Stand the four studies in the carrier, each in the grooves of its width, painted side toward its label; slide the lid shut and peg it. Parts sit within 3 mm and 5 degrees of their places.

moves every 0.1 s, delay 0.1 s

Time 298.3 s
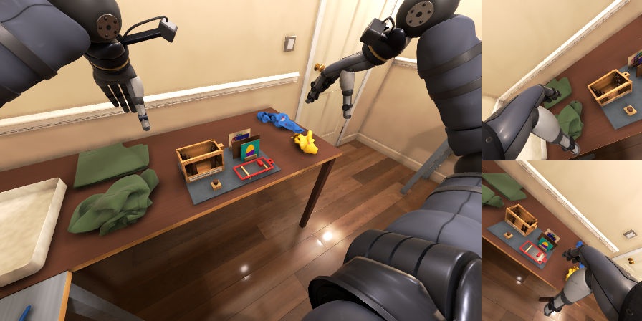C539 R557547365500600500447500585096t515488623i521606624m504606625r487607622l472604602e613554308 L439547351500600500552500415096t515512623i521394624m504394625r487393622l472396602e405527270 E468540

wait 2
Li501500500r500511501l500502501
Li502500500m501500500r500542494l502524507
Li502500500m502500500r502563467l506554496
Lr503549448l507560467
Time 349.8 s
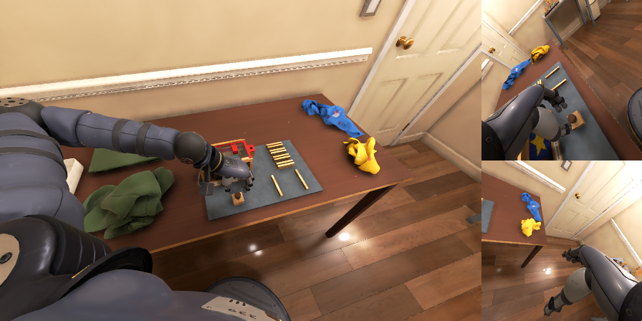C549 R642545266500600500536500593096t515488623i521606624m504606625r487607622l472604602e629552187 L496620325500600500403500474029t515475624i524431625m506431625r490460566l479461559e395552321 E521549

hold
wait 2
L500506501t500499500i500501500m500501500
L500513501
L499517500
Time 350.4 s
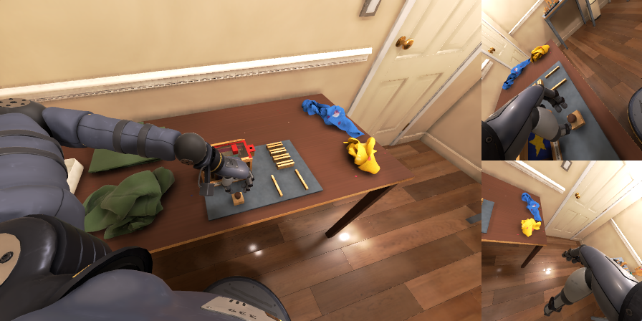C549 R642545266500600500536500593096t515488623i521606624m504606625r487607622l472604602e629552187 L496622326500600500403500474027t515474624i524432625m506432625r490460566l479460559e395554321 E521549

L499517500t500496500i500504500m500504500
L500515499t500495500i500505500m500505500
L500511499501499500500t500495500i500505500m500505500
L500506500t500496500i500505500m500505500
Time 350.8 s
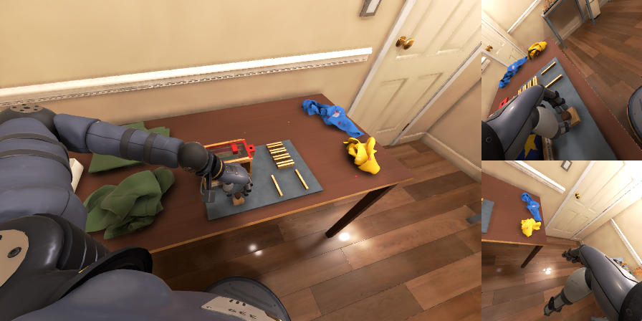C549 R642545266500600500536500593096t515488623i521606624m504606625r487607622l472604602e629552187 L496628325500600500403500474019t515470624i524436625m506436625r490460566l479460559e396556321 E521549

Lt500495500i500505500m500505500
Lt500499500i499501500m500501500
Lt501493498i499503499m500502499r500500499
Lt501487496i499505498m500504498r500500497l500500497
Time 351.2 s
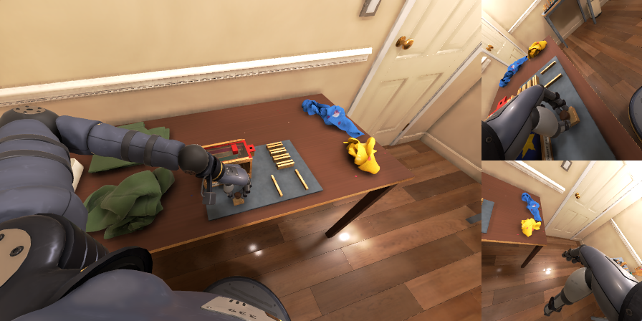C549 R642545266500600500536500593096t515488623i521606624m504606625r487607622l472604602e629552187 L496629325500600501404500473016t515469625i524438626m506439626r490460566l479460559e396557322 E521549

L500500500t502485495i499507497m500506497
L500498500r500500497
L500490500t501486496i498509498m500507497r500500497l501500498
L500480500i498509498l501499498
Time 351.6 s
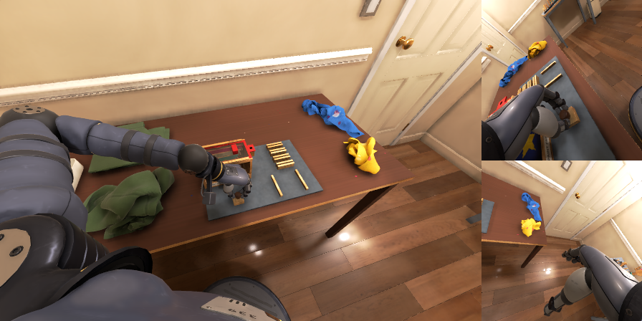C549 R642545266500600500536500593096t515488623i521606624m504606625r487607622l472604602e629552187 L496627325500600501404500473014t515468624i524438625m506439625r490460562l479460556e395556321 E521549

L500469500r500500497l500499498
Re500500501 L500460500e495480496
L500453501t502485495r500499497l500500498e497476496
L502451504
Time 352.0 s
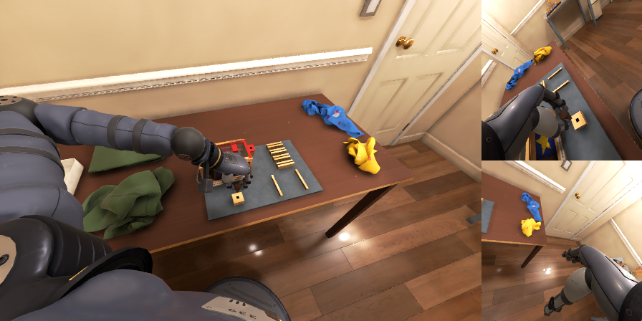C549 R642544266500600500536500593096t515488623i521606624m504606625r487607622l472604602e630551187 L496610326500600501404500473014t515468624i524439626m506439625r490459559l479459553e394548320 E521549

L506459517l500499498
L510471533r499499498
L514486544
L516497549
